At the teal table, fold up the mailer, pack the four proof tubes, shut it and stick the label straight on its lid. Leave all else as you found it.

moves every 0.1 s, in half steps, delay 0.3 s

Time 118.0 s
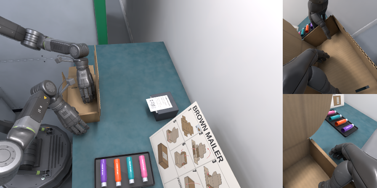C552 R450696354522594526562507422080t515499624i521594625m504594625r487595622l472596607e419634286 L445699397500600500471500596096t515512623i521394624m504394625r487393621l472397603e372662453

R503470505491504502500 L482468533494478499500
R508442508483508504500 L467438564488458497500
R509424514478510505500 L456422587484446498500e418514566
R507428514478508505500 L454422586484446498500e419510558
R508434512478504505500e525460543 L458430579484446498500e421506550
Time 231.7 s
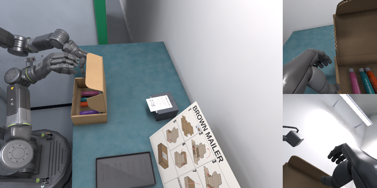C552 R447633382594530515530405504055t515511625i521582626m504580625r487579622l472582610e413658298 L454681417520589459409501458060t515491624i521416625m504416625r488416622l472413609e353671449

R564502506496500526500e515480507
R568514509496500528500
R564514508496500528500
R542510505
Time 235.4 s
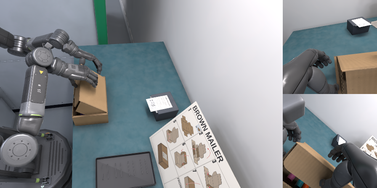C552 R453664383516599504595483527064t515505624i521584626m504585625r487584622l473587609e421648300 L453681417520589459409501458060t514491624i521416625m504416625r488416622l472413609e353672449

R493524496t502508500m500496500 Lt499500501
R497514497t502508500r500499500 Lt500500501
hold
hold
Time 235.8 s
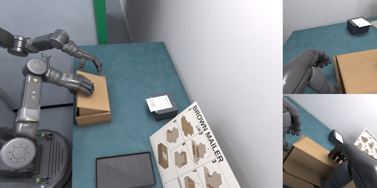C552 R449674382525597504596475515064t513507624i521585626m504587625r487583622l473584609e416655299 L453681417520589459409501458060t514491624i521416625m504416625r488416622l472413609e353672449

R499514496 Lt500501500
R497514493501498504500t501503500i500498500m500497500r500499500
R496514489501496506500t500499500i500500501m500500501r500500501
R495516485498494508500i500501500m500501500r500501500l500501500
R496516483498494508500t499497500i500501500m500501500r500501500l500502500
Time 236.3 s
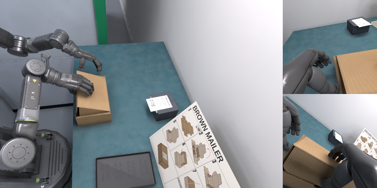C552 R449674382526597504595474515064t514508624i521585625m504587625r487584622l473581609e416655299 L453681417520589459409501458059t514490625i521416625m504416625r488416622l472413609e353672449

R494518482498494508500t499497500i499500500m500501500r500502500l500503500
R494520482500496510500t500496500i499501500m499501500r499502500l500504500 Lt499500499
R492526482497500512500t501491500i499505500m499506501r499509500l500512498
R488532487497502512500t501487500i499511500m499511501r499516499l500517495
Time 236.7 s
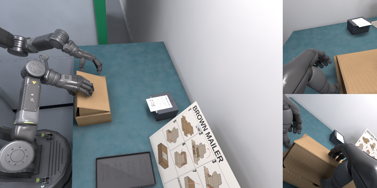C552 R448674380524597505595476520069t514507624i522590625m505591625r488587622l473582609e416655296 L453681417520589459409501458060t515491625i521416625m504416625r488416622l472413609e353672449

R488538487497502514500t501485499i498513498m499512500r499519499l500516493
R490542490497502514500i498507498m499510500r500514498
R488546491497502514500r500508499
R486552491497502516500i498497501m499499503l499503498
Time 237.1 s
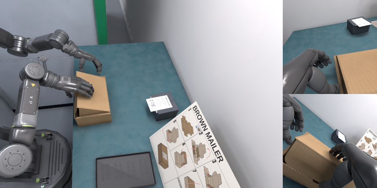C552 R447675379521598505595478522090t514497624i522602625m504602624r487599621l472595607e415655294 L453682417520589459409501458060t515491624i521416625m504416625r488416622l472413609e353672449

R490550492i498493503m499494504r500499501 Lt500501501
Ri498489504m499488505r501495502
R506500499500500502500t500503501i498482507m499483506r501492503l499502499
Ri499479508m500480506r501490504
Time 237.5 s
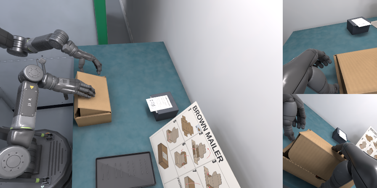C552 R445678378521598506595478522096t515487623i521616619m504619621r487617618l473601604e414657293 L453682416520589459409501458059t515490624i521416625m504416625r488416622l472413609e353672449

R504502499i499482506m500482504r500489503 Lt500501500
Rm501497499
Ri500497501m501503498r500497500
Ri501499500l500501500 Lt500498500
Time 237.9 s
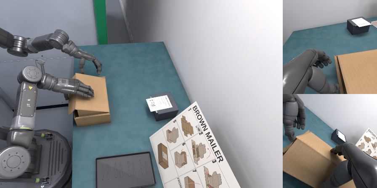C552 R445678378524597506594475522096t515489623i520602625m503606627r488610621l473602604e413657293 L453682417520589459409501458061t515492625i521416625m504416625r488416622l472413609e353672449

Ri501501500m500502499
Ri501501500
R498498500t500507501i501498500m500495500r500496500l500497502
R496498499500502498500t500513501i501493499m500490500r500490500l500493504 L499496496500498500500t500498499
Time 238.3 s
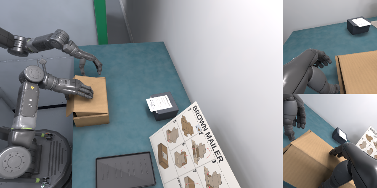C552 R445678378521598506595478522096t515490624i520597627m504604625r488604622l472602603e413657293 L453682417520589459409501458061t515492625i521416625m504416625r488416622l472413609e353672449

R494498499501504496500t500502500i501492499m500488500r500489500 L499494494
R494498501501504496500i500491499m500488500r500489500l500492504 L500492492500496498500
R494498501501504496500t501498500i500493500m500492500r500495500l500493503 L497492493
R492498500501504496500t501511502i500499501m500501501l500497501 L497492493502496498500t500501501
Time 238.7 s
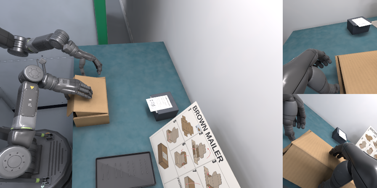C552 R445678378521598506595478521086t515496624i521596626m504597625r488597622l472598606e413657293 L453681416520589459409500458060t515491624i521416625m504416625r488416622l472413609e353672449

R492498498501502494500m500503500 L497494495
R492498498502502490500t501512501i500498500m500499500r500498500l500499500 L499498496500498500500
R495498497501502488500t500507500i500495500m500498500l500501500 L498502498
R493498496501500488500 L498506498
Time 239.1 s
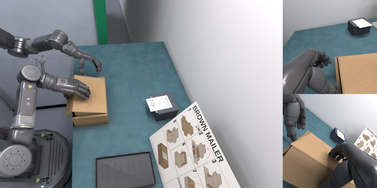C552 R444678379524597506595475518080t515497625i521592626m504593626r488590622l473590609e413658295 L453680415521589460410502455060t515491624i521416625m504416625r488416622l472413609e353672447

R493498496503500488500i500496500m500499500r500499500l499502499 L498508498
R495498497503500488500t500504500i500496500m500498500r500498500l499500500 L498510498
R496496499503500488500i500496500 L500512498
R498494498502500490500t500504500m500497500r500497500l499500499 L501512496t498500499
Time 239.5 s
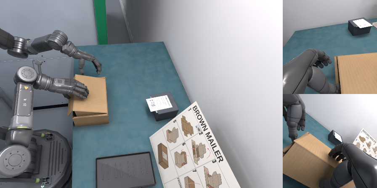C552 R443677378532594506593467517072t515504625i521589626m504592626r488588622l473589609e412659294 L453681415522589460411501455060t516491625i521416625m504416625r488416622l472413609e353672447

R500492498t500506500r500497500l500500499 L499512496
R502488498500500498500t501506500i500499500m500497500l500499499 L499512496
R506482499500500500500t500506500i500498500r500497500l499500499 Lt497499500
R510476500499500504500t500506500i500497500m500497500r500497500l499500498e515484507
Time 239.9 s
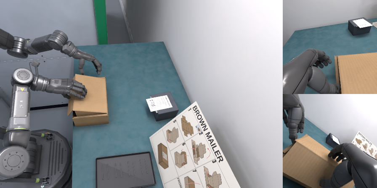C552 R442676378539592508590460517066t515506625i521585626m504589626r488586622l473585610e411660293 L453681415521589459411501455060t517491624i521416625m504416625r488416622l472413609e353672447

R516470501498500510500i500497500m500497500r500497500 Lt496499501
R522466503497500514500t500506500i500497500m500497500r500497500l499499498
R522474503497500514500i500497500m500497500r500497500
R514484501t500506499i500497499m500497499r500497500l500498500
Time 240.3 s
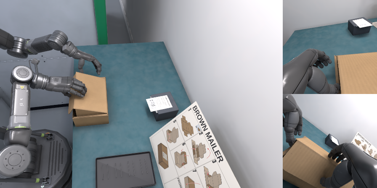C552 R443672378537592507591462517060t515510625i521584626m504586626r488582622l473582611e412659294 L453681415521589459411501455060t517491624i521416625m504416625r488416622l472413609e353672447

Rt500506499i500496499m500497499r500497500l500498500 Lt495500500
Rt500507499i500496500m500497500r500497500l500497500
Rm500497500r500497500l500497500 Lt495499500
Rt500505500m500498500r500499500
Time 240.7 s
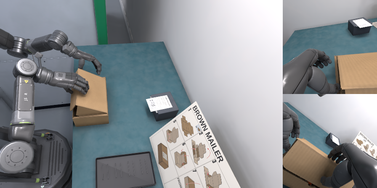C552 R446668379530595506593469517054t515512625i521581625m504582625r488579622l472581609e415655297 L453681415521589459411501455060t516491624i521416625m504416625r488416622l472413609e353672447

Rt500503500i500498500m500499500 Lt495499500
R502502498t500502500r500499500
R504502499t500501500i500499500
Lt494499500
hold
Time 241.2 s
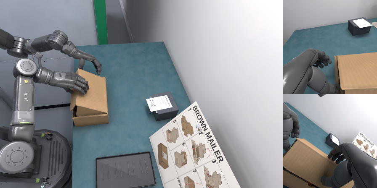C552 R446668379531595506593469517052t515513624i521580626m504580625r488578622l473578609e415655297 L453681415521589459411501455060t516491624i521416625m504416625r488416622l472413609e353672447

Rt500502500m500501500
hold
R504502499t500501500
R514506503500502510500
R523514505498502518500i500501500
R521520505499502516500 Lt494500499
R512528503498500510500
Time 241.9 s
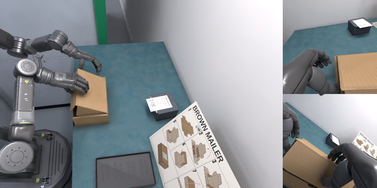C552 R446669379530595506593469517054t515511624i521579626m504581625r488577622l473578609e415655296 L453681415521589459411501455059t516490625i521416625m504416625r488416622l472413609e353672447

R500532500498500508500
R492534498498500508500 Lt494500500
R492526498
Ri500499500
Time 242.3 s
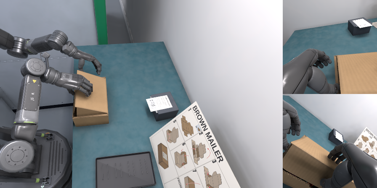C552 R449673380521598504596479517059t514507624i521580625m504582625r488577622l473578609e415655298 L453681415521589459411501455059t515490624i521416625m504416625r488416622l472413609e353672447

hold
hold
R499504496499500504500t500503500i500501500m500501501r500501500l500501500 Lt495501500
R497504493499500506500t500494501i500508501m500509501r499512501l499511499
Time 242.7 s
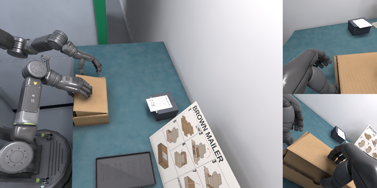C552 R447676380519598504597481517058t515508624i521580625m504582625r488576622l473578609e414657298 L453681415521589459411501455059t515490624i521416625m504416625r488416622l472413609e353672447

R497506493498500508500t501485500i500517501m500518501r500522501l499522496
R497506493498500508500t500480498i500520499m500520500r500524500l500524493e503496497
R495504493500500508500i500519497m500516499r500518498e503496497
R495504495501500506500i500512497m500508499r500510498
R491506496499500504500i500504499
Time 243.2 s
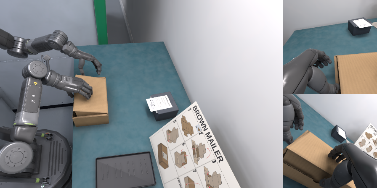C552 R447677379516599503597484517073t515502625i521589627m504591626r487588623l472589608e414657297 L453681415521589459411501455060t515491624i521416625m504416625r488416622l472413609e353672447

R489508495499500504500
R486512497 Lt495500500
R486518497
R486526497500500500500i500498501m500497501
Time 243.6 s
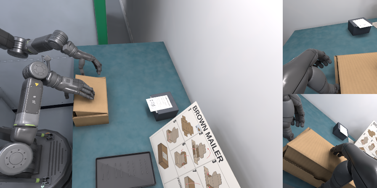C552 R446678378512599503598488517096t515489623i521608623m504607625r487606621l472604602e414657297 L453681415521589459411501455060t515491624i521416625m504416625r488416622l472413609e353672447

R484530497m500495501
R488522497500500500500m500494502
Rm500494501
Rm500494502
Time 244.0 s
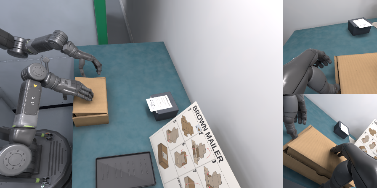C552 R443681378512599503598488517096t515488623i521607624m504610624r488607621l472604602e412659296 L453681415521589459411501455060t515491624i521416625m504416625r488416622l472413609e353672447

Ri500501500m499493502
hold
R500500498t500506502i500499501m500493501r500498500l500499501 L498512498
R501478496500500498500t500513502i500494501m500490500r500492500l500495503 L503488507505506497500
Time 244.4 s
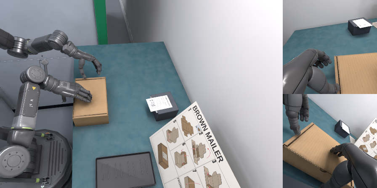C552 R442683377512599503598487517096t515488623i521605624m504609625r488607621l472604602e411660295 L453681415521589459411501455060t515491625i521416625m504416625r488416622l472413609e353672447

R502448492502500492500t500516501i500489501m500487500r500487500l500492504 L507458516506514493500
R505440489503498488500t500512500i500486500m500489499r500487500l500492504 L513446513510526484500t501500500
R506458481503498488500t500509500i500489500m500489500r500487500l500492504e513482480 L514460503513538476500t504500500
R507474477503498488500t500505500i500496500m500490500r500494500l500493503 L516474493517546471500
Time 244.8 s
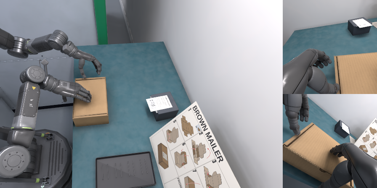C552 R442682377513599503598487517094t515494624i521603625m504602626r488604621l472603603e411660295 L453680415520589460410501456060t512491624i521416625m504416625r488416622l472413609e354672447

R506480475503496488500i500495500m500495500r500495500l500493502 L518478492517548471500
R506480475503496488500i500499500m500501500r500497500l500495501 L520478492517546471500t501500500
R508480475503496488500t501509500i500495500m500499500 L520480494517548471500
R508480475503496488500t500499500i500499500m500499500 L518480492517548471500
